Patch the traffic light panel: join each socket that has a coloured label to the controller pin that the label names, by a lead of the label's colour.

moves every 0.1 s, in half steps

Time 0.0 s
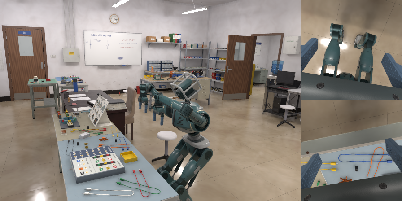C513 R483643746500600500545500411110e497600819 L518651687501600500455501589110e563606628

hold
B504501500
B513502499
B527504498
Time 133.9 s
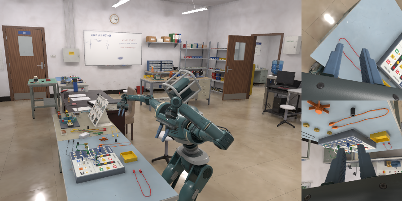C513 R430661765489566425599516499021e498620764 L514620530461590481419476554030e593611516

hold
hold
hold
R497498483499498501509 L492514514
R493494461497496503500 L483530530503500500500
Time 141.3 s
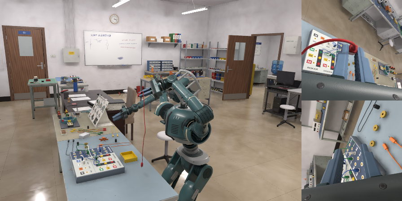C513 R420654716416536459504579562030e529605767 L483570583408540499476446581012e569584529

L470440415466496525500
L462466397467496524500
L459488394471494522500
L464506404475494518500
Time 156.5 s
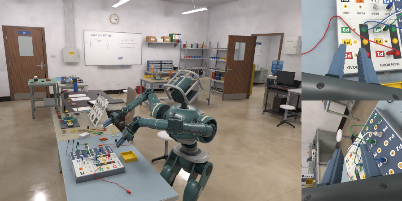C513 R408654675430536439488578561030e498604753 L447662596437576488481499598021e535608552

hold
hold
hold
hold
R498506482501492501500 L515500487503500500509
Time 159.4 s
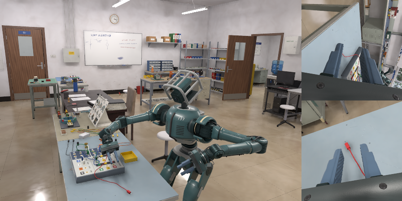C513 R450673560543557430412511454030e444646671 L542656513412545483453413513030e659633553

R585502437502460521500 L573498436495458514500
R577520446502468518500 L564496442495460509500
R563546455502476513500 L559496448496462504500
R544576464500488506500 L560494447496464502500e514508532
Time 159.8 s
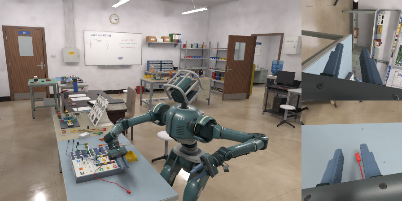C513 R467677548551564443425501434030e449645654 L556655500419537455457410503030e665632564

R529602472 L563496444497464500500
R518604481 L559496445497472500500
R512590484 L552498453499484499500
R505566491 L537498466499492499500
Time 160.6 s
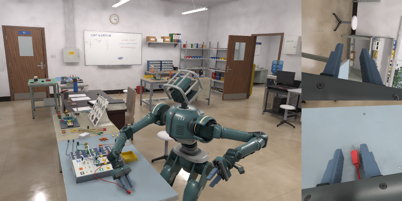C513 R472704543552564443426500433030e457658647 L572654486430536438457410496030e667632569

R500500500
R499502501
R496512499499496501500
R494520500
R497522500500496500500
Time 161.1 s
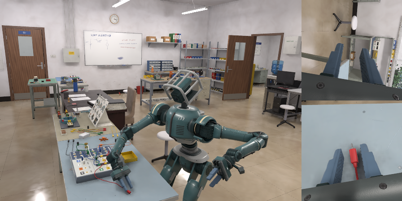C513 R472706543552564444427500431030e458659646 L572654486430536438457410496030e667632569

R497520500
R499516499
R501514499
hold
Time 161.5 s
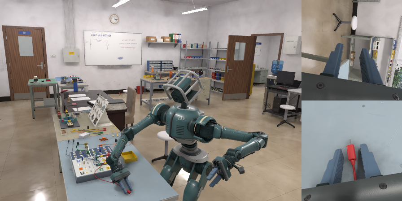C513 R471710543553564445428500431030e459661645 L572654487430536438457410496030e667632569

hold
R500506500
R500508500
hold
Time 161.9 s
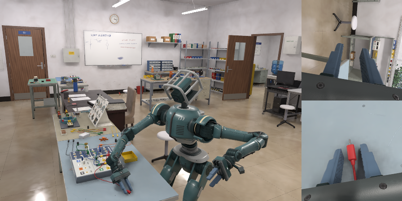C513 R471710543553564444428500431030e459661645 L572654487430536438457410496030e667632569

hold
R500508500501500501470
hold
hold
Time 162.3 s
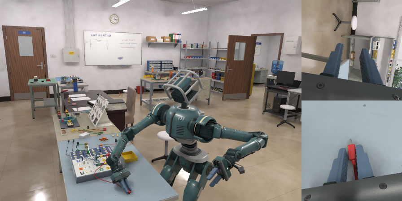C513 R472710543553564445428500430013e460661645 L572654487430536438457410496030e667632569

hold
hold
hold
R499496499
R499476499
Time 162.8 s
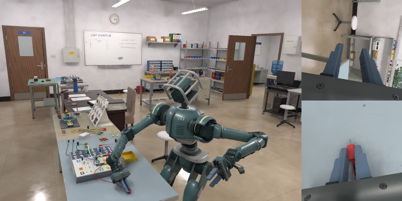C513 R471709543553565445428500431012e459660645 L572654486430536439457410496030e667633569

R497442503504504498500
R495414512510510495500
R492402520517516491500
R490400526522520485500e466434525
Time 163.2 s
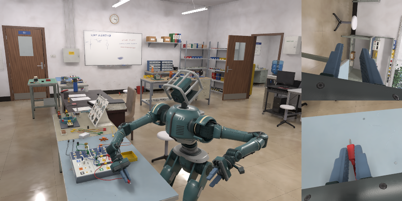C513 R470691546551567446422509438012e453652649 L572654487430536439457410496030e667632569

R487406529526522483500
R486408530529526483500
R486414533529528483500
R483418539530532482500
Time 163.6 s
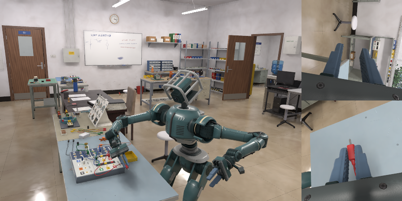C513 R467672552549572450414530459012e448638654 L572654487430536439457410496030e667633569

R480426545532534480500
R475434553533534479500
R471448561533536479500
R469460566533538479500
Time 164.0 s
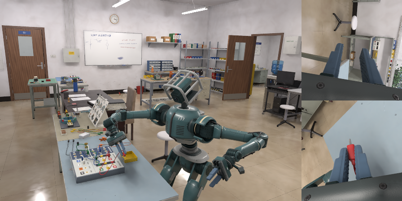C513 R462660562547576455413547487012e445628661 L572654486430536439457410496030e667633569

R466474569533540479500
R465484573533540479500
R463494575532540478500
R463502575532542478500
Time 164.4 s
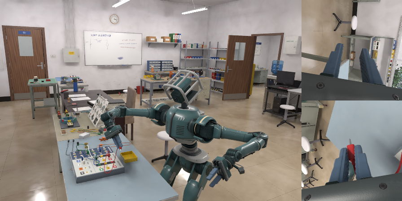C513 R453656580546579459426559530012e443624674 L572654487430536439457410496030e667633569

R465508573533544479500
R465512573533544479500
R463514572530544479500e501492552
R463514572530544476500e503492552
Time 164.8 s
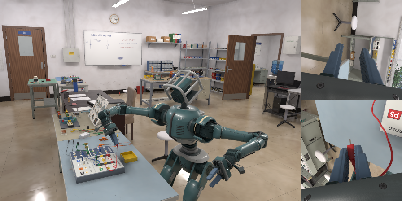C513 R445658596546581462451558565012e442623686 L572654487430536439457410496030e667633569

R465514573530544476500
R463514575530544479500
R463514575529544478500
R462516576529544478500
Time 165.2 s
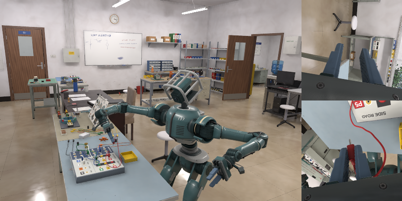C513 R437661612548580464486547587012e443623697 L572654487430536439457410496030e667633569

R460516578529544478500
R461516581527544476500
R459518585527544476500
R457518588527542476500
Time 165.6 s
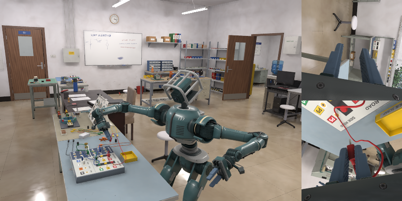C513 R428665630550579465523527593012e446624708 L572654487430536439457410496030e667633569

R455520589525540476500
R453522592523538478500
R454536591521534481500e509506525
R458558584519528482500e508508515 Le500502500
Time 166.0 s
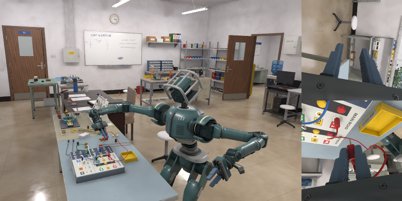C513 R419671649552577464551506586012e449626715 L572654487430536439457410496030e667632569

R467576562512520487500
R481584532
R493576510
R499556501501500501500
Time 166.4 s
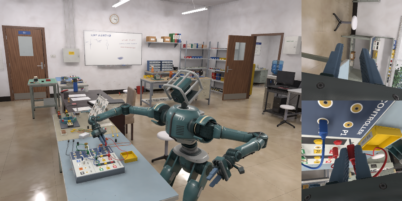C513 R415688656553576463556500583012e449630714 L572654487430536439457410496030e667633569

R500532500
R500512500
hold
R500500500
hold
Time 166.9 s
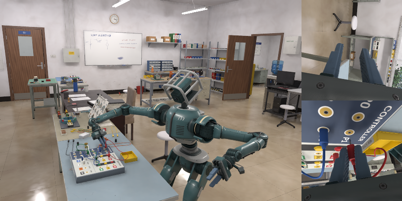C513 R415690656553577464556500583012e448631714 L572654487430536439457410496030e667633569

R500504500
R503512500
R503516500
R503512500
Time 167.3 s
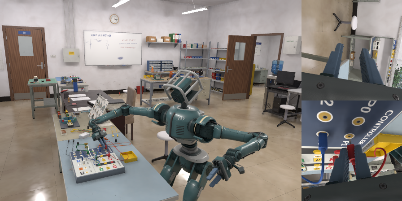C513 R415693656553577464556500583012e448632714 L572654487430536439457410496030e667633569

R500508500
R500508500
R500510500
R500512500
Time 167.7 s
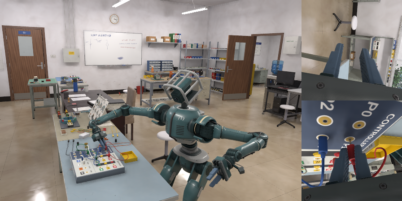C513 R415694656553577464556500583012e448633713 L572654487430536439457410496030e667633569

R500512500
hold
hold
hold
R500510500
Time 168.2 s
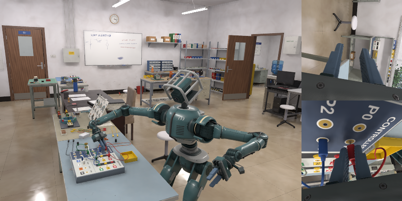C513 R415695656553577464556500583012e448633713 L572654487430536439457410496030e667633569

R500516500
R500518500
R503522500
R503526500
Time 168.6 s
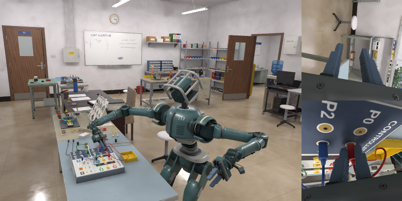C513 R415697656553576463556501583012e448634713 L572654487430536439457410496030e667633569

R503528500 L497500500
R504524501
hold
hold
R503516500
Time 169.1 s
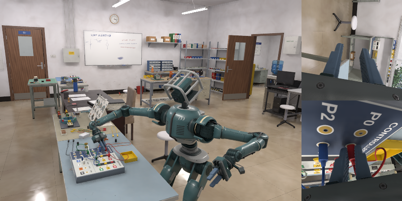C513 R415697656553576463556501583012e448634712 L572654487430536438457410496030e667633569

R500508500
R500502500
R500498500
R500496500
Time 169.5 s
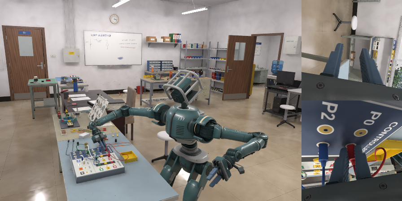C513 R415697656553576464556500583012e448634713 L572654487430536438457410496030e667633569

hold
hold
R500500500
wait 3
R500500500500500500510
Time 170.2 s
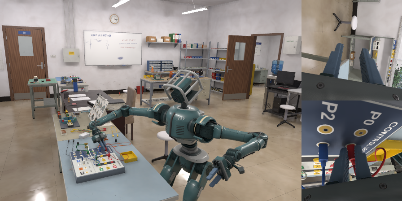C513 R415697656553577464556500583013e448634713 L572654487430536439457410496030e667633569

R500500500500500500509
hold
hold
R497494503
R489478509
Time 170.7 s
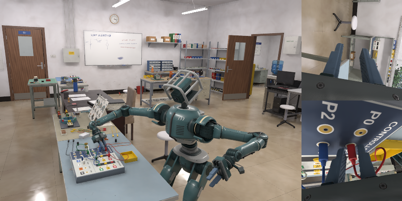C513 R415697656553577464556500583021e448634713 L572654487430536439457410496030e667633569

R479456516499500501500
R474430519496502502500
R475410518489504506500
R482406513478506512500
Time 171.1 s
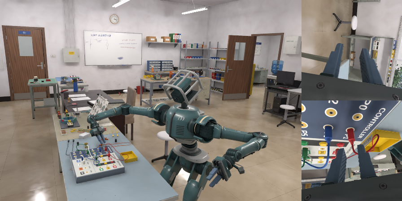C513 R410683660551576460557505582021e449630715 L572654487430536439457410496030e667633569

R486408509471508517500
R490418507471508517500
R493432505475506515500
R494452503483504509500
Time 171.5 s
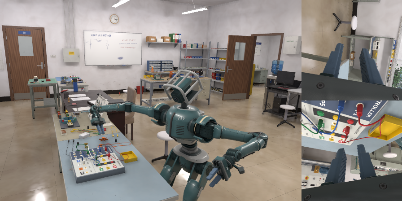C513 R408666661539572443560528575021e454628725 L572654487430536439457410496030e667633569

R496468502490502505500
hold
hold
hold
hold
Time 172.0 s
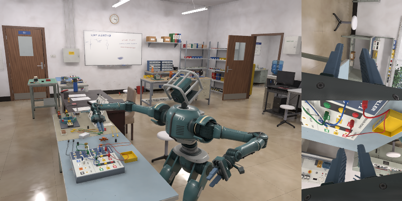C513 R407661661537570439560532573021e455627726 L572654487430536439457410496030e667633569

hold
B499497493
B498489479
R500500503 B496481463
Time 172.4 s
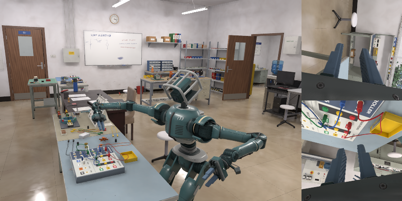C513 R407661670535570438562532571021e456627730 L564655489427536441457410498030e665633568

B495474450
B494471443
B494471444
B494475449
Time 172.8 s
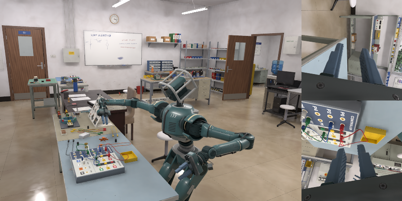C513 R407662707524570433573532560021e465627758 L532654503419536454457410505030e645633564

B496481461
B498488476
B500494489
B501494487
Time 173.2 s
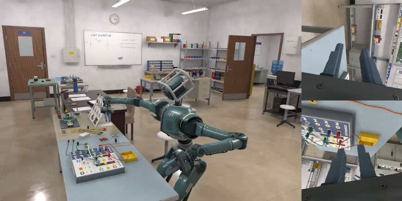C513 R409661722520570431577532555021e472627771 L520654509416536459457410508030e635633563

B501487473
B502478456
B502471445
B502469442
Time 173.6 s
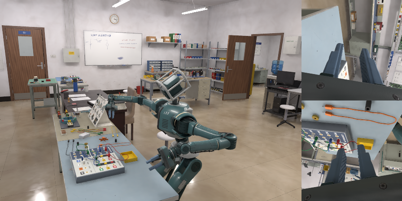C513 R412662750510570429584532544021e480627787 L495654524411536471459410513030e619633562

B502471445
B502476453
B502483466
B501491482
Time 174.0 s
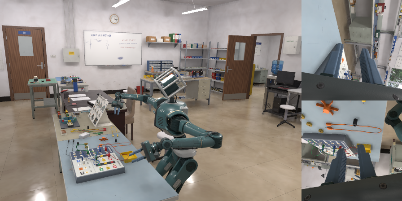C513 R420662776501570428589532533021e493627806 L473654542408536482461410519030e598633564

hold
hold
hold
hold
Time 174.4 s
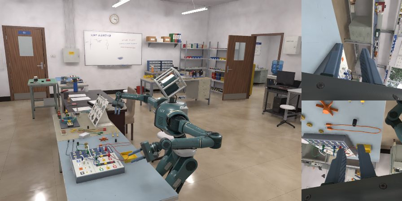C513 R420661775501570429589532533021e494627807 L473654541408536482461410519030e597633564

hold
hold
R503512491500496503509
R504524484500490508500
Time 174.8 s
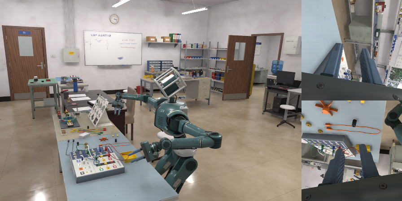C513 R420663774502570429587533535030e494628807 L473654541408536482461410519030e597633565

R503528479499476521500
R503526476500464533500
R505524474500460535500
R505520477499458537500
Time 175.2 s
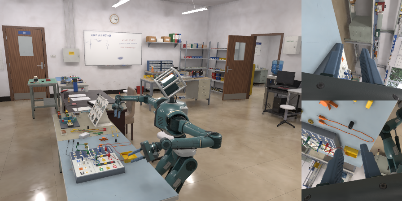C513 R421669769504570429566551555030e494629807 L473654542408536482461410519030e597633565

R505518480497456538500
R504516481497456538500
R504516484497458538500
R502516486497458538500
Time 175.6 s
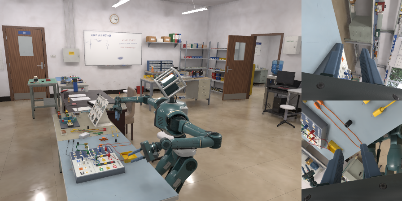C513 R422672766507570429529566569030e493630807 L473654542408536482461410519030e597633565

R504518487496458537500
R502518489496456537500
R501518490494456538500
R501518490493458537500
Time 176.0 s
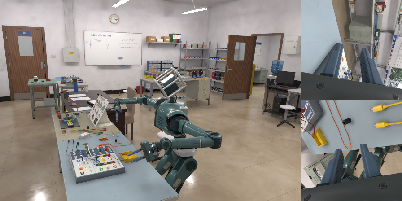C513 R422676763511570430487571569030e491631806 L473654542408536482461410519030e597633565

R503520491493458537500
R503520494493458537500
R501520496491460536500
R500520497491460536500
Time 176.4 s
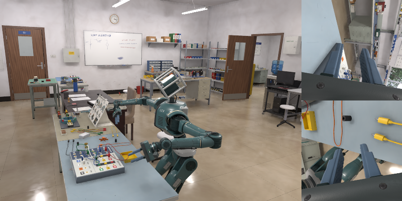C513 R423680762514569429449566555030e490633805 L473654542408536482461410519030e597633565

R501520496490458537500
R501522496490458537500e491502495
R500522497490460537500
R498520496490460537500
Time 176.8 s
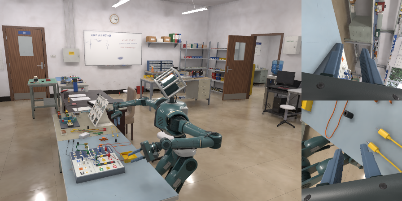C513 R423685761517568429419551530030e488634804 L473654542408536482461410519030e597633565

R501522496487460537500
R501524496487462537500
R501526496487462537500
R501526493487462537500
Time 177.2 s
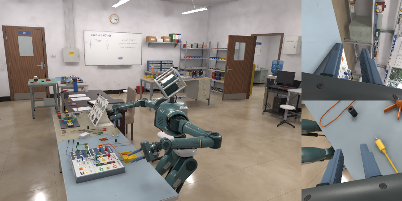C513 R423690760520566428404528500030e486637803 L473654542408536482461410519030e597633565

R501528493487462537500
R501532493487464537500
R503538491488470530500
R504542490492478523500
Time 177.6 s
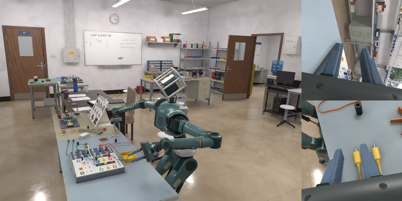C513 R424698758522564427403504474030e484640801 L473654542408536482461410519030e597633565

R503542491496488513500
R501534493
R501520496
hold
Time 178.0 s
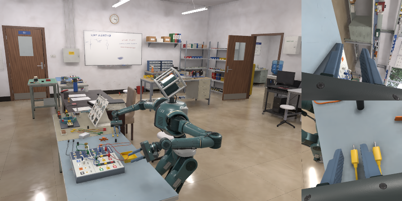C513 R424704757522565427404500471030e483643800 L473654542408536482461410519030e597633565

hold
R500500500
R500502500500502500500
R499512499500508500500
R497522497499514499500
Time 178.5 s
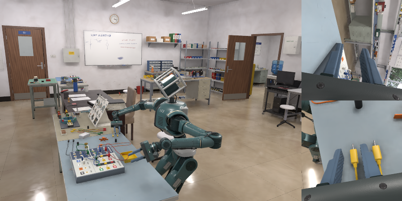C513 R424705757519564426403500475030e483643800 L473654542408536482461410519030e597633565

R499524499499510499500
R499522501
R500518500
R500514500
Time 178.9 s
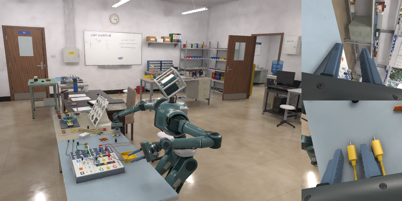C513 R424710757517564425402500478030e484645800 L473654542408536482461410519030e597633565

hold
R500504500
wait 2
R500504500501500501470
hold
